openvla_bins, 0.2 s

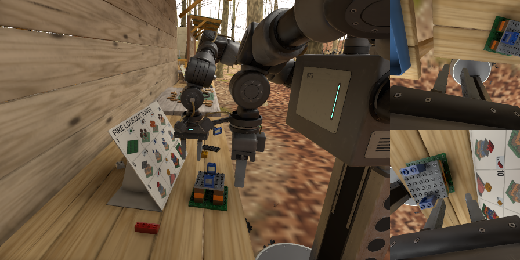R -12 91 746, -1 94 34, -99 -7 16, 41. L 104 112 499, -1 94 34, 18 -33 92, 25. Base. Camera 1237, 1 -94 -34

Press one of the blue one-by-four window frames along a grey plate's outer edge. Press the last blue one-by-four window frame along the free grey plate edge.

128 128 128 128 128 128 95 128 128 128 128 128 128 58 132 128 123
